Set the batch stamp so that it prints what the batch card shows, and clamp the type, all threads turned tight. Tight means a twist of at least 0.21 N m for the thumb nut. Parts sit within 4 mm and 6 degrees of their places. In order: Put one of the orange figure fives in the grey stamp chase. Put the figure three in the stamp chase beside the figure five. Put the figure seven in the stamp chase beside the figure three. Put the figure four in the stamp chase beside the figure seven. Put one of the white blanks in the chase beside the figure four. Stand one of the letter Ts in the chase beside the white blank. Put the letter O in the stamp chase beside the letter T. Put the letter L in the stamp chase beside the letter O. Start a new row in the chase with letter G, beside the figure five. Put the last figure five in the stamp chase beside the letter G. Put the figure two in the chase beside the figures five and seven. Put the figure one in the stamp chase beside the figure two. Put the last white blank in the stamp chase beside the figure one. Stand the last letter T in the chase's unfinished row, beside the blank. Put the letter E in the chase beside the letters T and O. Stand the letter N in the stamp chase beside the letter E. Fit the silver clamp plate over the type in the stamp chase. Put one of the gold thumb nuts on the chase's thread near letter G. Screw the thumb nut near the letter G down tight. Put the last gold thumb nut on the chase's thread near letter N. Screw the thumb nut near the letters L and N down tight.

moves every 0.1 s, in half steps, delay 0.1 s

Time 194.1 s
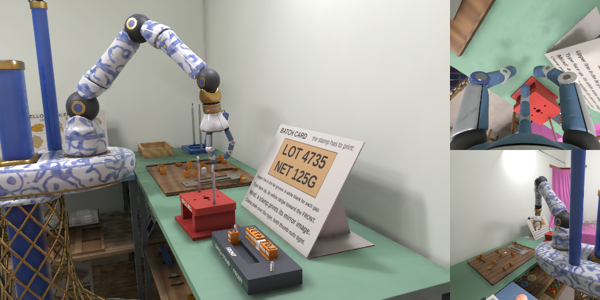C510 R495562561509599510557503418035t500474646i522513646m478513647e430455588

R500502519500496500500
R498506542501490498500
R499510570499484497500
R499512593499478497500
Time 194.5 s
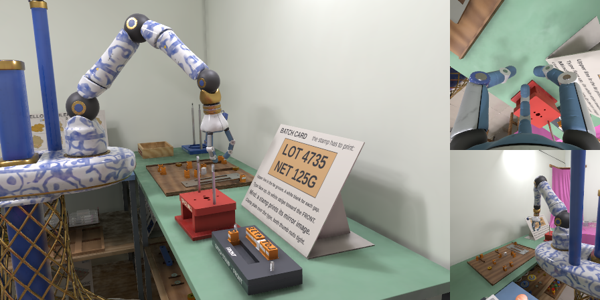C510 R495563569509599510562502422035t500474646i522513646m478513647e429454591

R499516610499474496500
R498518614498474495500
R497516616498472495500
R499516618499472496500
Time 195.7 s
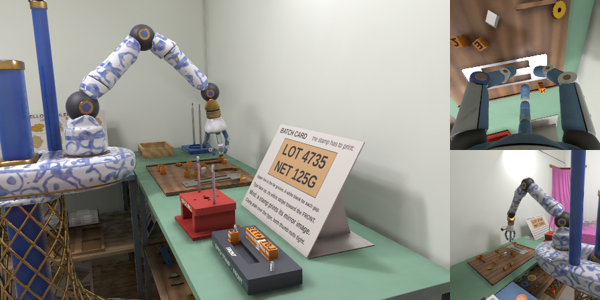C510 R494575645512599512596492472035t500474646i522513646m478513647e427461621

R499516618498472493500
R499516618498472495500
R499518618499474496500
R499518616500474494500
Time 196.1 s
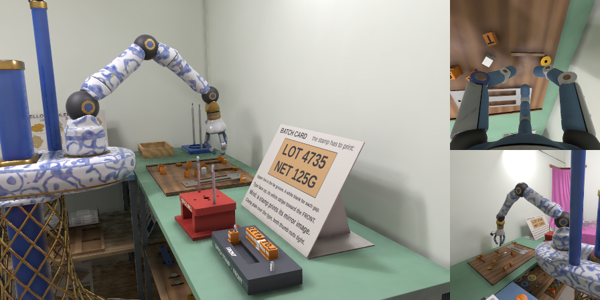C510 R494578671513598512599488493035t500474646i522513646m478513647e427470633

R499518618498472493500
R499516618498472493500
R499516616500472494500
R500518614500474494500
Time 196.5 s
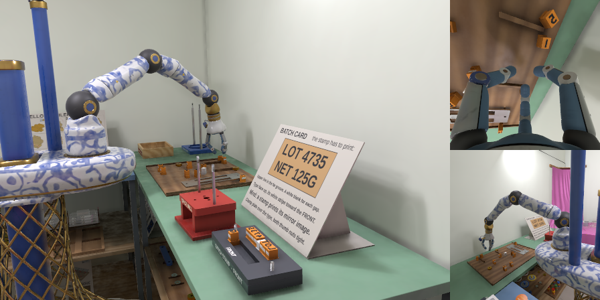C510 R493582694514598513598485511035t500474646i522513646m478513647e427480642

R502516603498478493500
R501514587499480496500
R501508562501484496500
R503506539501490496500
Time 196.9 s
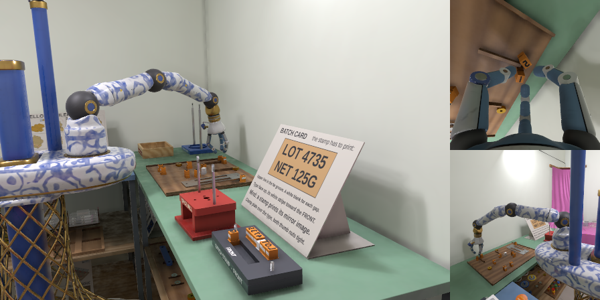C510 R493585716515598514594482529035t500474646i522513646m478513647e429502651

R502502520
hold
hold
hold
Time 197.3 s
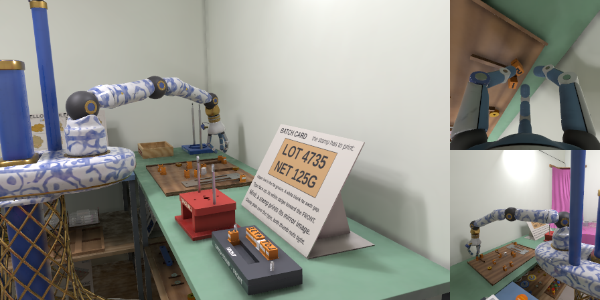C510 R493585718515598514593481530035t500474646i522513646m478513647e429506652

R499510502500498500500
R499522504500496500500
R499528502500496500500
R500528500
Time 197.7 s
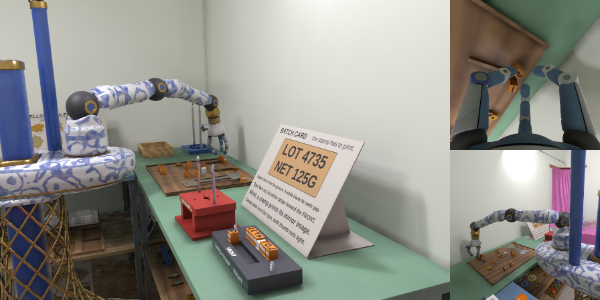C510 R493588719515598515593481532035t500474646i522513646m478513647e429508652

R498526499
R499520502
R500512500
hold
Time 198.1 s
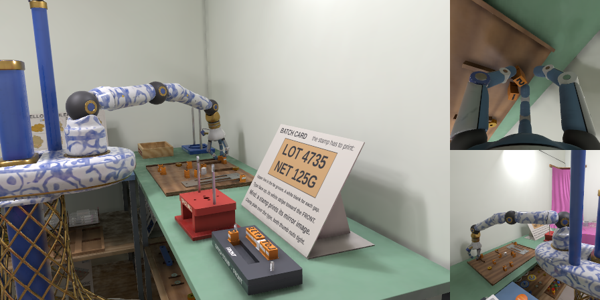C510 R493594719515598515593481533035t500474646i522513646m478513647e430512652

hold
Rt500502500i498499500m502498500
Rt500508500i494496500m507496500
Rt500512500i490494500m510494500
Rt500512500i490494500m511494500
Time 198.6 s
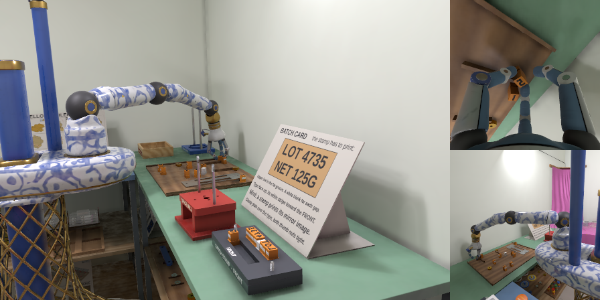C510 R493594719515598515593481533027t500479647i519511646m482511647e430512652

Rt500500499i500500499m502498498
Rt500502497i499499497m505494495
Rt500506496i496498496m508490493
Rt500509496i493496496m509491494
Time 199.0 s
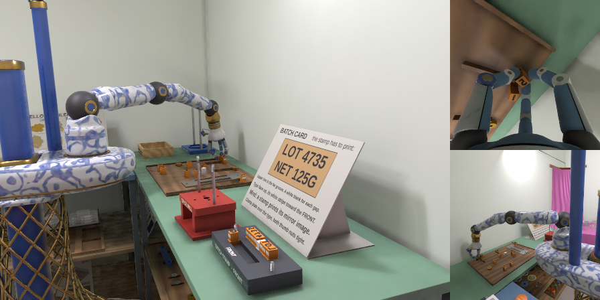C510 R493594719515598515593481533020t500480647i514508645m485511647e430512652

Rt500510496m508492496
Rm507491496
hold
Rm507490495
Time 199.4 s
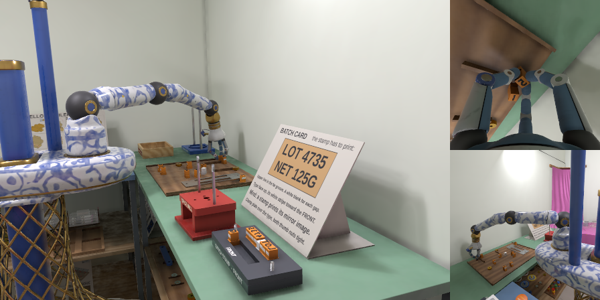C510 R493594719515598515593481533015t500482646i509505642m486511646e430512652

hold
R500496500
R500480500m506489495
R500462500
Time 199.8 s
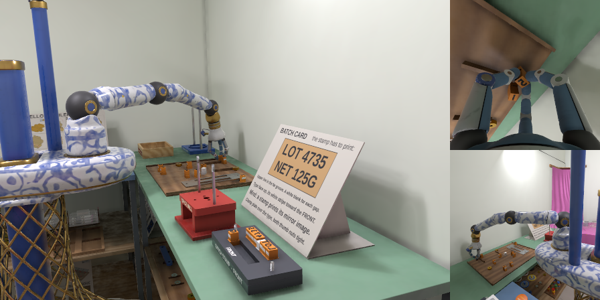C510 R493592719515598515593481533015t500482646i509505642m486511646e430511652

R499450497
R499448491500502500500
R499462468501510503500
R500476439501520504500m506488495
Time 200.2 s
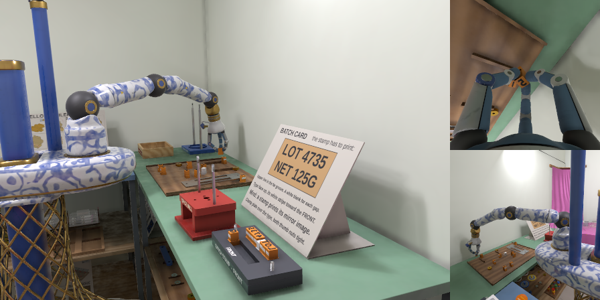C510 R493583718515598515593481531015t500482646i508505642m486510646e429504652

R501480411502530507500e483410475
R499482396502538507500e483410469
R499482389502540507500e488420462
R500482386500540506500e491430459
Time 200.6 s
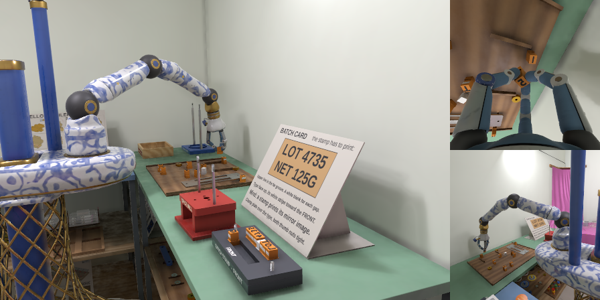C510 R493579695515598514599485504015t500481646i508505642m486510646e425480644

R502484386500540506500i499499500m505489496e493440459
R502484386500540506500e493448459
R502484386502542507500e493454459
R500482386500542506500e493458459
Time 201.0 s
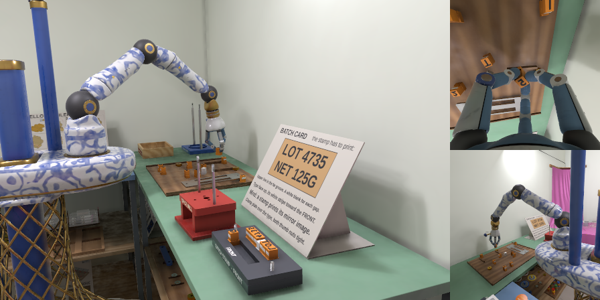C510 R493575670514598511596489474015t500481646i508505642m485509646e424468634

R499482387500540506500e495462460
R501484388501540504500
R504484387501540504500
R501484388500540506500
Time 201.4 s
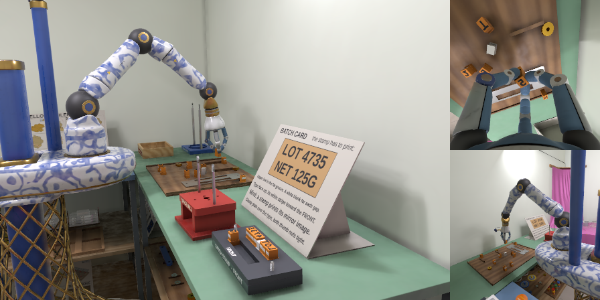C510 R493572649514599509586492449015t500481646i508505642m485509646e423461628

R502484386501540504500
R501484388501540504500
R501482388501540504500
R501482388501540504500
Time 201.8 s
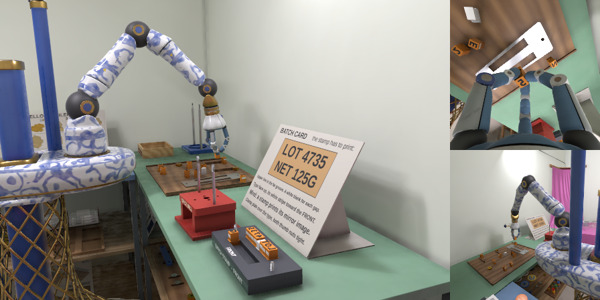C510 R494569624513599506567496426015t500481646i508505642m485509646e423456618

R499484387501540503500
R501484388499540502500
R500486398499538502500
R501488413499532502500
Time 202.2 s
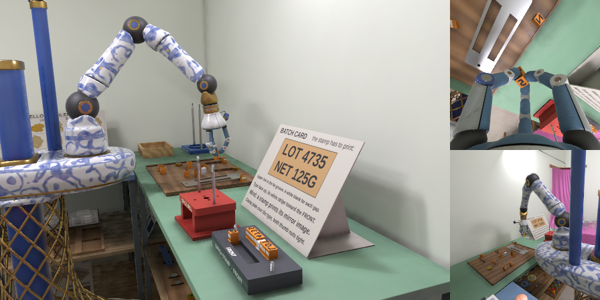C510 R494565597513599503539498408015t500481646i508505642m485509646e423453609

R500490432499524502500
R500492451499518502500
R500496477
hold
